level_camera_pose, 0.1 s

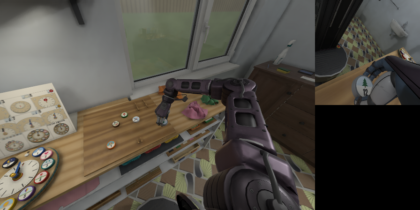R 33 459 369, 0 100 0, -59 0 -81, 39, tips 13 12 104, 20 64 105, 4 63 105, -9 34 48, -18 34 44. Base. Camera 555, 0 67 74, 100 0 0
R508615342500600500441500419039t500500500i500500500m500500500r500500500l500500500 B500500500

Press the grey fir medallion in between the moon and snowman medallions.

R508615342500600499441500419024t502521496i499489498m501490497r500501499l500501499
